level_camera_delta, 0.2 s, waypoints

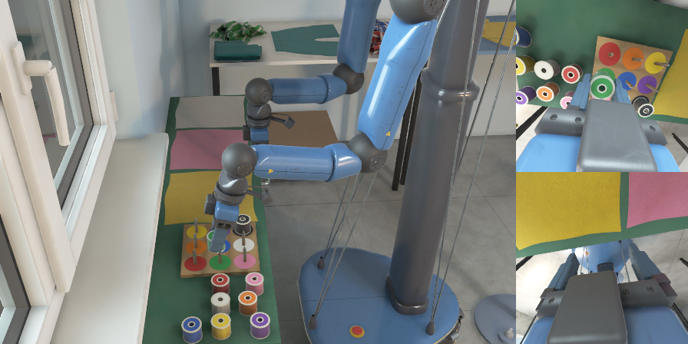R 0 866 1368, 0 100 0, -7 0 100, 94. L -100 836 977, -26 96 -3, -6 1 100, 41. Base. Camera 1682, 0 55 83, 100 0 0

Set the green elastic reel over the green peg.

R500500500 L505505511500500500497 B500500500
